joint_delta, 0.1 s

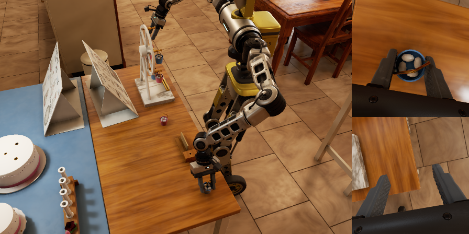R joints 116 85 -124 116 -101 57 -157, 440 -372 198, 43 9 -90, 19 -98 -1, 62. L joints 88 85 -126 90 -118 63 -58, 302 607 40, -8 43 -90, 98 19 0, 39. Torso joints 464. Base. Camera 527 1218 1069, -11 -70 -70, -99 14 1

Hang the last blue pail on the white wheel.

L518515527587478577545490 B500500500
